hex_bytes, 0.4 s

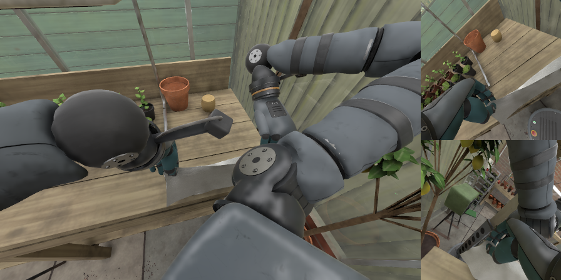R 158 295 203, 5 98 -20, 23 -21 -95, 0, tips 15 45 121, 20 58 124, 4 58 123, -12 56 122, -27 58 109. L -86 295 151, 4 98 -17, 23 -18 -96, 0, tips 17 -46 121, 21 -59 125, 4 -57 123, -12 -55 122, -28 -57 109. Camera 467, 0 77 64, 100 0 0

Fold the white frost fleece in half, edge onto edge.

8055FD93F8118147C0FFF8008008007FA7F37F68008008008008008008008008008076AD96883D8177B6FFF800800800800800800800800800800800800800800800
